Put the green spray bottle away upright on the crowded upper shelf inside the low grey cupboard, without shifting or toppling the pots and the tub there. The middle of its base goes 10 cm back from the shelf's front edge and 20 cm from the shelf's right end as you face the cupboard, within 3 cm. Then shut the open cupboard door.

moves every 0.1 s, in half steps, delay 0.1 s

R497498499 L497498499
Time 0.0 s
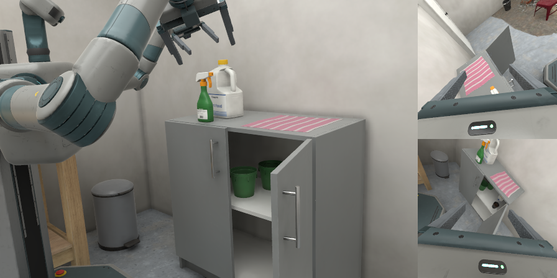C512 R498498496522564574596471496128e445519405 L495490661553557437415532458128e409520707

L500498489498502496500
L500496476496504491500
L504496455492506482500
L505494437486508473500
L507494421481510467500
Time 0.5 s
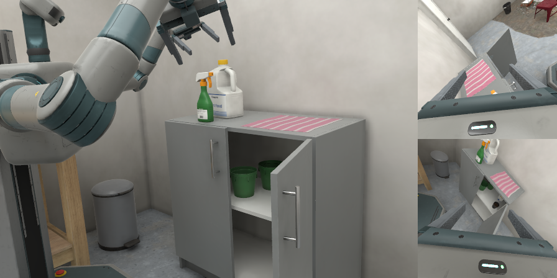C512 R498498496522564574596471496128e445519405 L495490658554554435416535459128e408521708

L508494409479510461500
L509496405477510458500
L510496402476510456500
L509498405476510454500
L508500409474508455500
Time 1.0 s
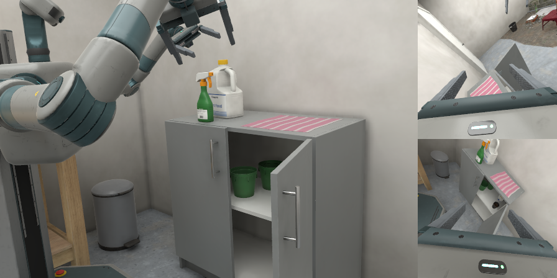C512 R498498496522564574596471496128e445519405 L498490638560526425425552458128e398527711

L506502414473506453500
L506506419472504456500
L504510429472502456500
L502514436472498456500
L501520447471494458500
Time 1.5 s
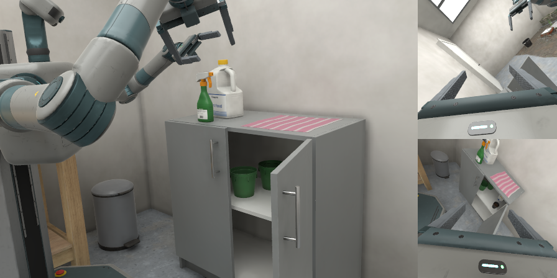C512 R498498496522564574596471496128e445519405 L500491623561496421441564451128e394536711

L499526459469490459500
L497532477468486462500
L496540495468480466500
L496546515468476471500
L494552531468472477500
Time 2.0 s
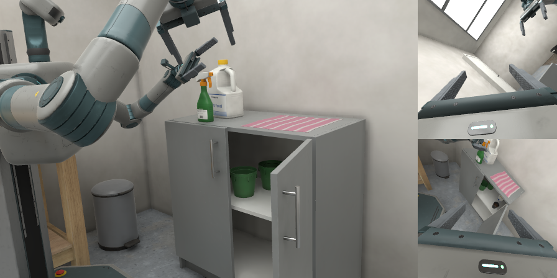C512 R498498496522564574596471496128e445519405 L500498616561460432466565432128e397565701

L495554544466468482500
L496556550465466485500
L499554548467464488500
L501552548468464492500
L506548543468462497500
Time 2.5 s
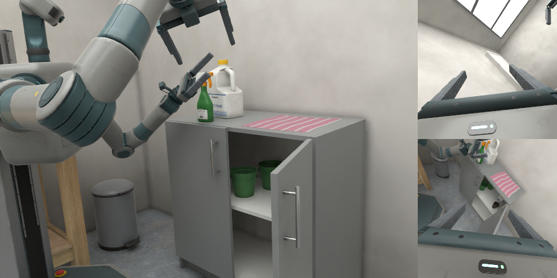C512 R498498496522564574596471496128e445519405 L500509624568439458491550414128e391597681

L509544540469462498500e482554438
L511538535468462501500e495534459
L515536530469464505500e510524467
L518532527471464508500e525512478
L521528524471464513500
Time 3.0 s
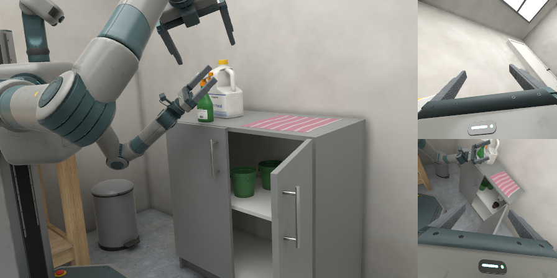C512 R498498496522564574596471496128e445519405 L502517632574434491515530406128e388607670

L523524518471466515500
L522522515472466516500
L519522514473466518500
L513524514473464518500
L507526517475464517500
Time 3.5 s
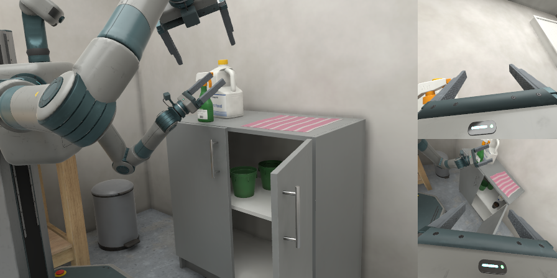C512 R498498496522564574596471496128e445519405 L507522635579443522536514408128e397611662

L503530516475464517500
L495530519478464519500
L489532520478464519500
L482534523478462519500
L475536524479462518500
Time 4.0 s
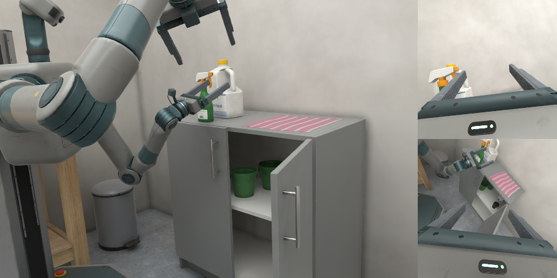C512 R498498495522564574596471496128e445519405 L507528639576458551557505418128e408617643

L468540527479462518500
L463542529479462518500
L460542533478464519500
L457544536478464519500
L456544539475466517500
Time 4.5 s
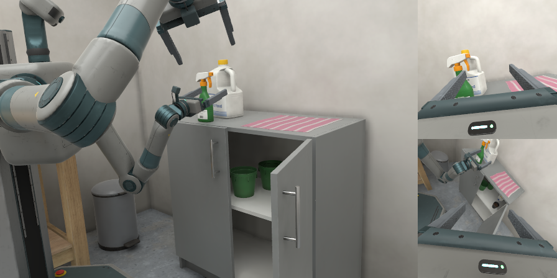C512 R498498495522564574596471496128e445519405 L501536644565474572575503433128e414620624

L455544542471468519500e527494438
L455544546469470518500e532490443
L455542548468472516500e537486449
L456544550465474515500
L458542549464476513500
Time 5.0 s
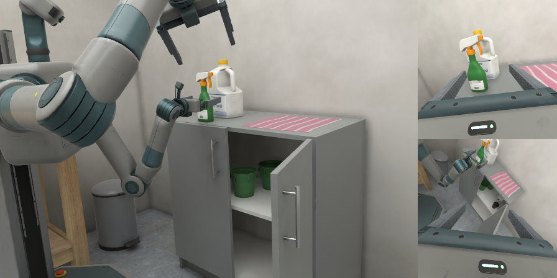C512 R498498495522564574596471496128e445519405 L492546653548499588588503452128e419619611

L460538548466478513500
L465536544468482512500e539478459
L470528537474486509500e534480453
L477522527478490505500e526482449
L484514518486492504500e518486462
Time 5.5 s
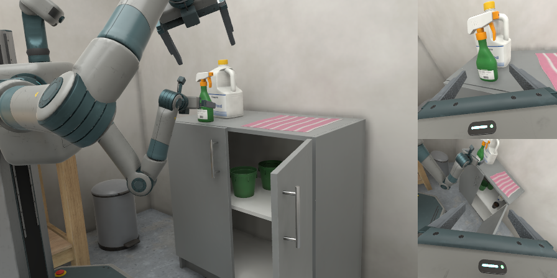C512 R498498495522564574596471496128e445519405 L486553661536521591593501463128e426615603

hold
hold
hold
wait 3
L497498503
L495496504
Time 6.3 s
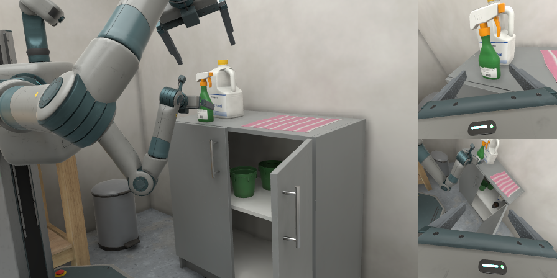C512 R498498495522563574596471496128e445519405 L484554663532527591594501466128e429614598

hold
L497498503
hold
hold
L505502515499504498500
L514506531499508498491
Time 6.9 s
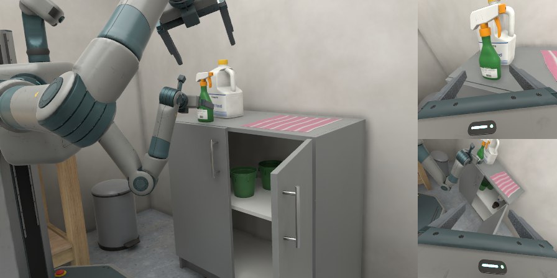C512 R498498495522563574596471496128e445519405 L484554664533527591594501466128e429614598

L527514556500516500500
L540520576502520499493
L544524586502520499500
L541522585502516499496
L535518570
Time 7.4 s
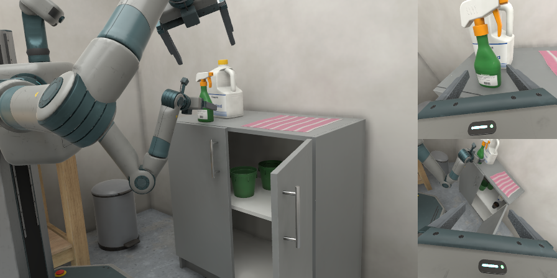C512 R498498495522563574596471496128e445519405 L489557675541526587590500457111e426616609

L525514552
L514510531
L505504515
hold
L499500503500500500460
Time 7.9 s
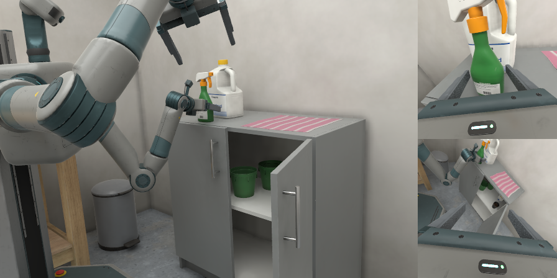C512 R498498495522564574596471496128e445519405 L495560684545526586589500454107e424616616

L499500503500500500460
L499500503500500500460
L498498501500500500490
L498496501500500500490
L498490501500500500490e508494508
L497478499
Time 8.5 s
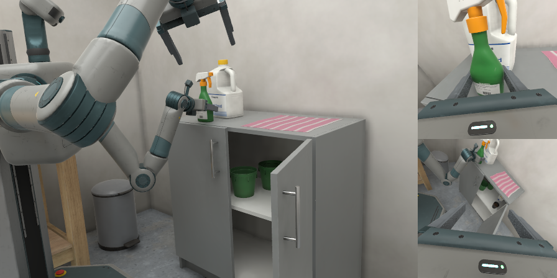C512 R498498495522564574596471496128e445519405 L495560685545526586589500454079e424616616

L492462492
L489450485
L487450480
L487460480
L489474485
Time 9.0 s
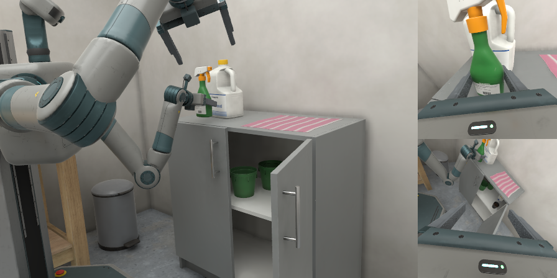C512 R498498495522564574596471496128e445519405 L493553682545526586589500454079e429613617

hold
hold
hold
hold
L504496483499502498500
L508496464499506498500
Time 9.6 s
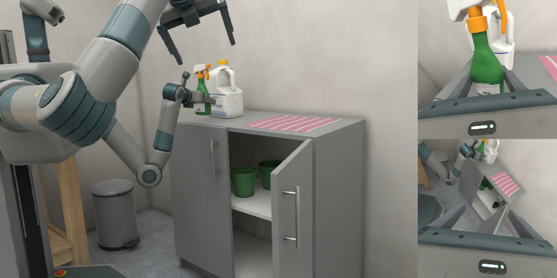C512 R498498495522564574596471496128e445519405 L492551681545526586589500454079e431612616

L518494431500512500500e502500464
L526494404500516500500e502502449
L534494383500520500500e502500436
L536496368500522500500e502500425
L538494361500524500500e500498419
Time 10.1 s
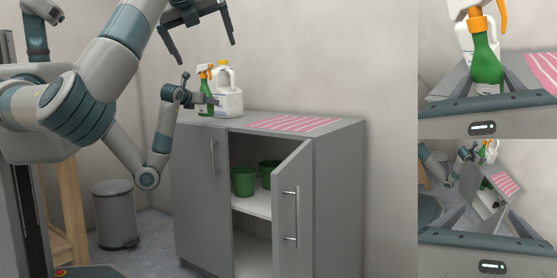C512 R498498495522564574596471496128e445519405 L497551667551526582585500447079e432612608

L539494359500524500500e497496418
L541498358498524501500e493496420
L541506360498524501500e485500426
L541524364500522500500e469508435
L543544372499520498500e460520469
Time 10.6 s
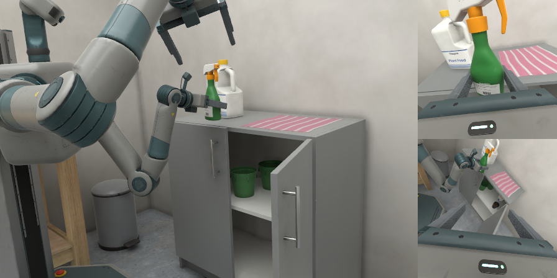C512 R498498495522564574596471496128e445519405 L506551636565526572574501433079e431612592

L542570390499518498500e450530505
L541592408498514501500e440536517
L537614429498512501500e427538519
L532626444e423538514
L531632456500506500500e424536516
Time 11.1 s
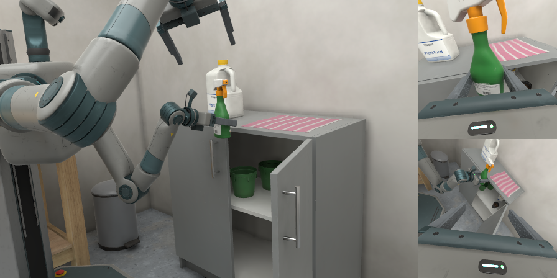C512 R498498495522564574596471496128e445519405 L514568615572526565567500426079e420617589

L531634460e432530514
L530634463498504501500e440524513
L530636463498504501500
L528634464498506501500
L529636466
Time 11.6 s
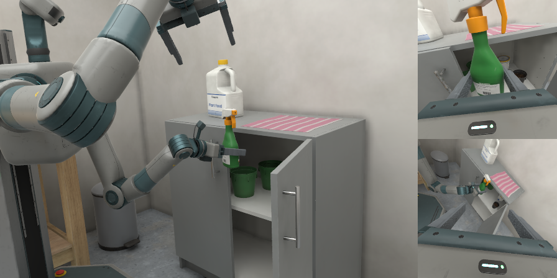C512 R498498495522564574596471496128e445519405 L521595607573526563565500424079e406623592

L529634468e479508507
L532634469500504500500e492504506
L541628478e508500508
L551624491e523494503
L567606514e542486501
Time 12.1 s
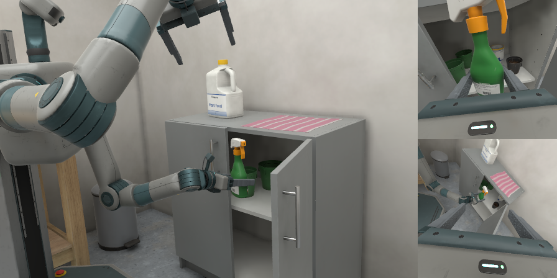C512 R498498495522564574596471496128e445519405 L528620601575525561563500423079e402625593

L581588535498500501500
L590560557
L593540573498498501500
L595522583498496501500
L595512587
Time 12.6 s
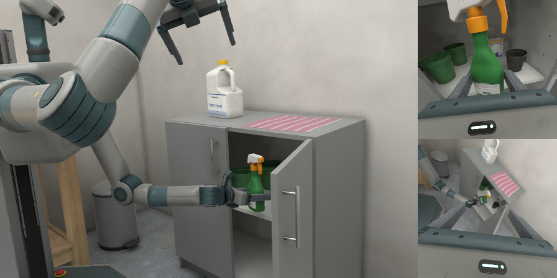C512 R498498495522564574596471496128e445519405 L544638607575525562563500423079e413621595

L594506590498496501500e597454538
L594504590498496501500e599446537
L587506584498494501500e597442532
L577512576
L554520553
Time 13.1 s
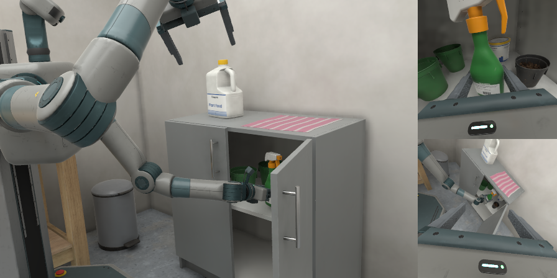C512 R498498495522564574596471496128e445519405 L564642625572526564566500425079e432612602

L530522535
L514516518
L504506509
hold
hold
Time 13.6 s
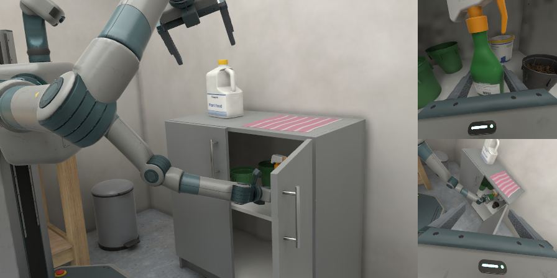C512 R498498495522564574596471496128e445519405 L570646631572526564567500425079e441606604

hold
hold
hold
hold
L499494498
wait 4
L496498502
L496502502
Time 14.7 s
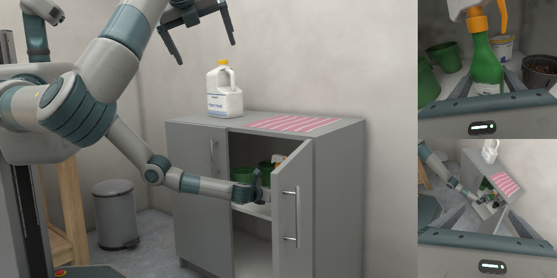C512 R498498495522564574596471496128e445519405 L570646631572526564567500425079e441606604

L496506502
L498510501
L498510501
L498510501
L498514501
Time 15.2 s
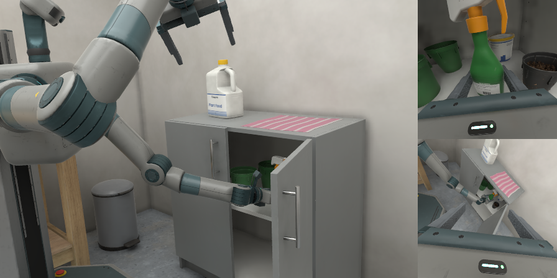C512 R498498495522564574596471496128e445519405 L570648631572526564567500425079e442605603

L498496501
hold
hold
hold
hold
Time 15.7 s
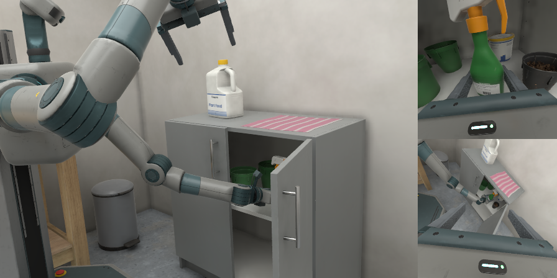C512 R498499495522564574596471496128e445519405 L570648631572526564567500425079e442605603

hold
L498498501500500500522
hold
hold
hold
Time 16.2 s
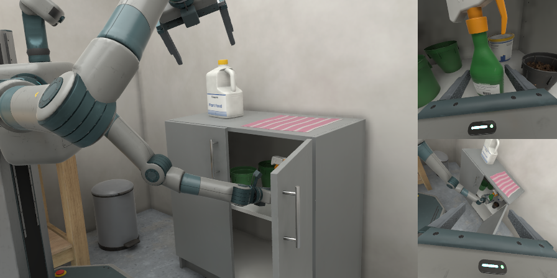C512 R498498495522563574596471496128e445519405 L570648631572526564567500425101e442605603

L493496499
L485494491
L470490476
L451486458
L434480444
L419474430499504498500
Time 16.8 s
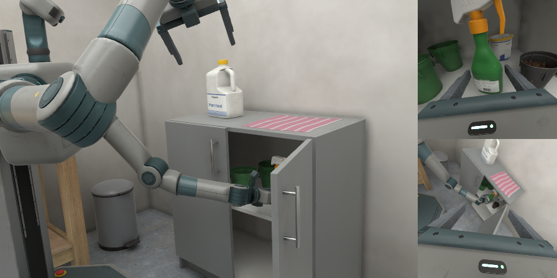C512 R498498495522563574596471496128e445519405 L567647627572526564566500425101e437609602

L414468422499506498500e408552479
L410466419501510497500
L412464418502512499500
L414466422502512499500
L423468429502512499500
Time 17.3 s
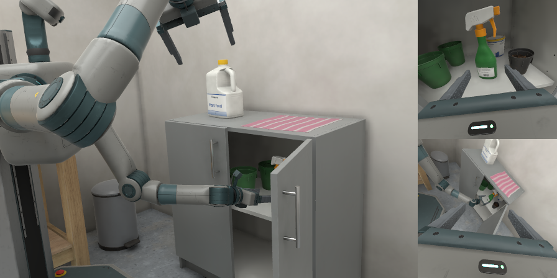C512 R498498495522563574596471496128e445519405 L552642614575526561563500423101e418619597

L438474444
L458482464499506498500
L478488479
hold
hold
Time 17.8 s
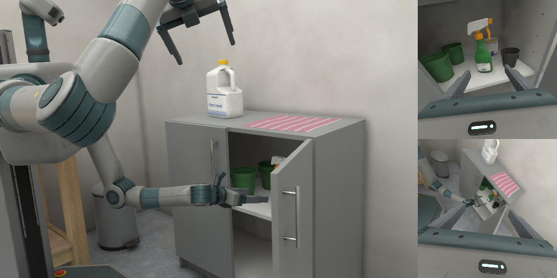C512 R498498495522563574596471496128e445519406 L539637602579526556558500419101e406624594

hold
hold
R502506506499506503496 L486504502
R510516509500512504486 L468514501e476508510
R519532514499522507500 L442528501
R530546518498532510488 L418538501
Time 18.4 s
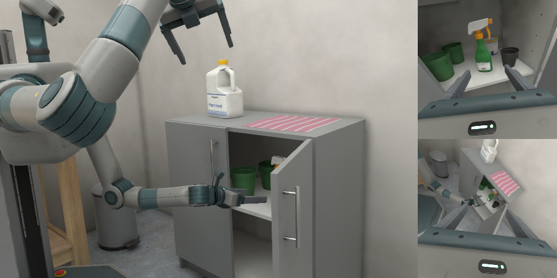C512 R499500496523564573596472494114e445519405 L537637601579526556558500418101e404624594

R536560522497540514500 L398548501
R540566522496546517488 L385554502e397520519
R543570523496548517500 L379558503502500499500e393516520
R543570523496548517488 L376560502e391512521
R541572524496548517500 L376560500e393508520
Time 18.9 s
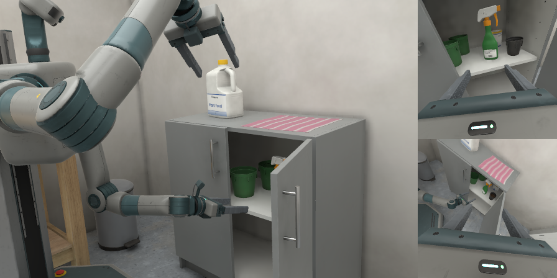C512 R506511499535568564593481468090e445521406 L517647601579526555557500418101e386628598

R541572524496548517489 L376560502e395502520
R542570521496548517500 L376560500e400498520
R540570522496548517488 L376560500e401494519
R540570522496548515500 L376560500e407490521
R540572522496548515488 L378560501e412488519
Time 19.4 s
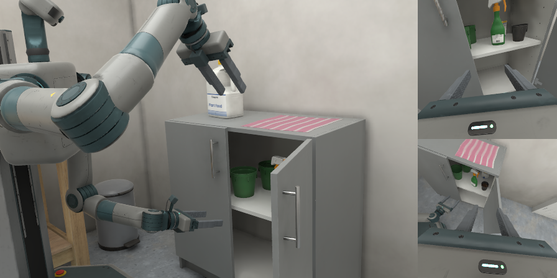C512 R514525503545574550581491442055e450523410 L494658601579526555557500418101e364629602

R538572523496548517500 L389554500e423488518
R537572521496548517488 L402548501
R537572521496548517500 L424536500
R537572521496548517489 L445526500
R537572521496548517500 L468514501
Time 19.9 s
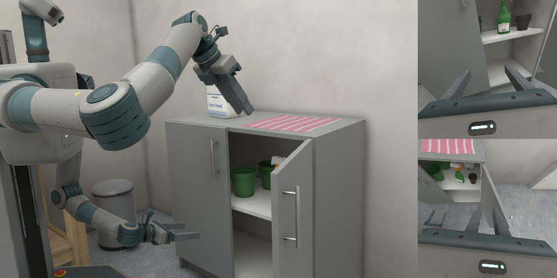C512 R523541508549581531556498417031e458525419 L471670601579526555557500418101e349627606

R537572521496548515489 L483508501
R539572520494548516500
R546570515494548516492
R568564501496544515500
R592556482497536512500
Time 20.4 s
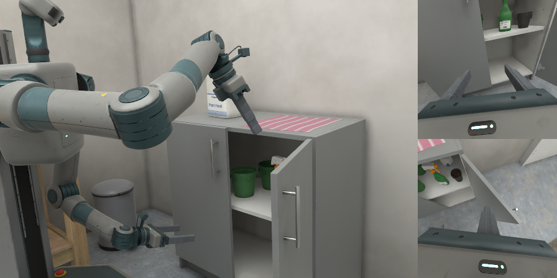C512 R532556511546588512525500403000e467528432 L467672601579526556557500418101e346626606

R612542462499524507500
R623530446499514503500
R624528439
R618536440
R591564454
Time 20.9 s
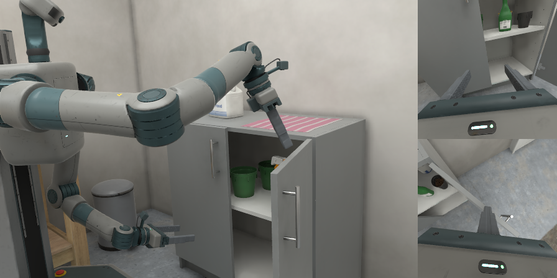C512 R554566505541591503508500400000e472530442 L467672601579526556558500418101e346626606

R557586471
R510580493498498496500
R469558514499494498500
R430528535501492497500
R405510552501488497500
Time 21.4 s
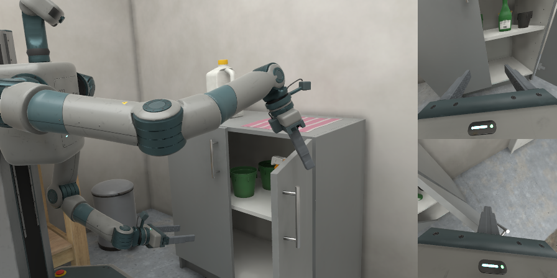C512 R564579499541591503508500400000e472536444 L467672601579526556558500418101e346626606

R388502568500486500500
R380502585500482500500
R385500596501480502500
R391500606501478502500
R400498616499476503500
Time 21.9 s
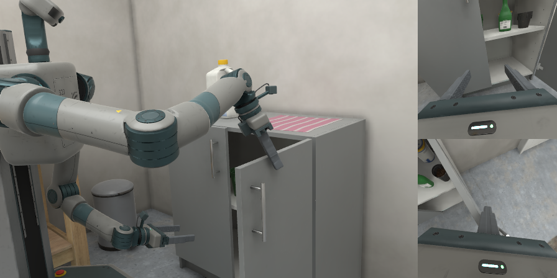C512 R543582513542590508518500402000e469540439 L467672601579526556558500418101e346626606

R408498625498474501500
R422498632500474500500
R432498639501474502500
R447498643501472502500
R457498647500472500500e531492602
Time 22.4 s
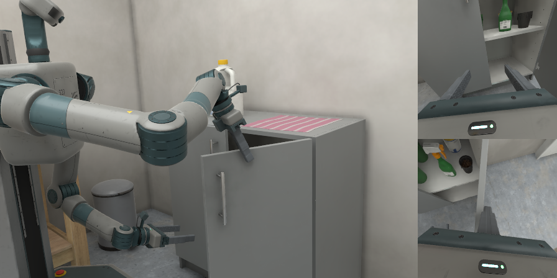C512 R527582535540590514533500406000e473542450 L467672601579526556558500418101e346626606

R470498651500472500500e529490612
R483498651500476500500
R500496650500478500500
R513496649502480499500
R524496640502484499500
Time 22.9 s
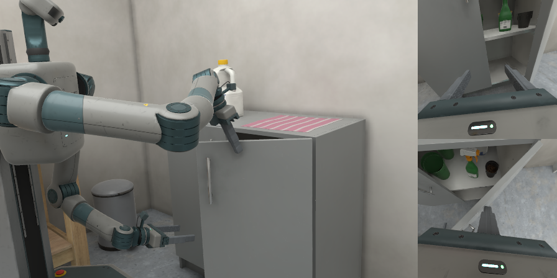C512 R520582565536591520549500413000e479540473 L467672601579526556558500418101e346626606

R532498628502488499500
R536498609502490499500
R538496592
R536496574501496497500
R535496561
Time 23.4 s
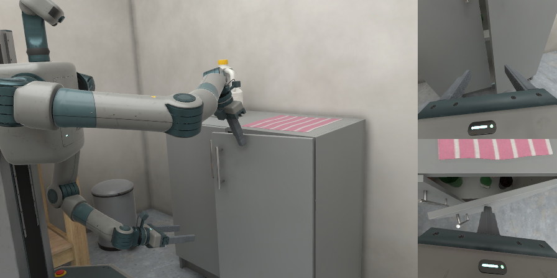C512 R527582593533591524558500419000e480537497 L467672601579526556558500418101e346626606

R532498547501498497500
R528498538
R519496522
R509496511
hold
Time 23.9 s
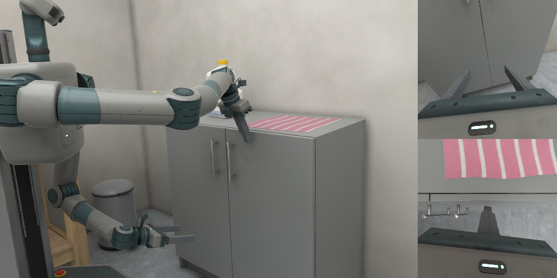C512 R533582603533591525560500420000e478535509 L467672601579526556558500418101e346626606

hold
hold
R499498498
hold
R499496498
R498496496
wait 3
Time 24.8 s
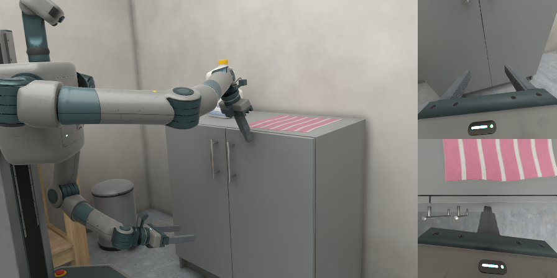C512 R533582604534591525560500420000e478534509 L467672601579526556558500418101e346626606

R489486490500500500510
R478472479500500500528
R461450460 L499498498
R444434446500500500533
R437426436
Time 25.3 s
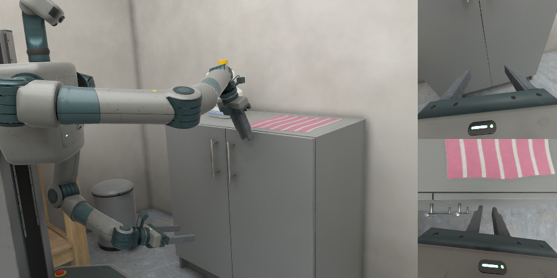C512 R531578601534591525560500420028e479533506 L467672601579526556558500418101e346626606

R437428436500500500517
R448442446
R461456460
R474474476
hold
